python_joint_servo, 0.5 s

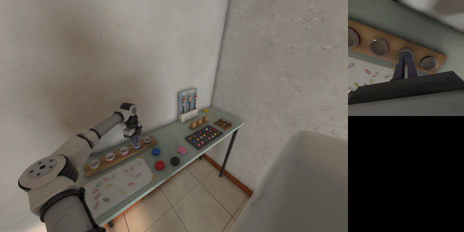R joints -19 96 88 78 85 93 89, 805 -206 52, 0 0 -100, 53 -85 0, 9. Torso joints 538. Base. Camera 241 -56 552, 67 -54 -51, -62 -78 0
arm.servo_j([-0.333, 1.669, 1.537, 1.358, 1.479, 1.626, 1.551])
arm.gripper.move(0.009)
torso.move(0.538)
base.move(0.000, 0.000, 0.000)

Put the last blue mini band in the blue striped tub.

arm.servo_j([-0.337, 1.639, 1.563, 1.368, 1.504, 1.592, 1.543])
arm.gripper.move(0.006)
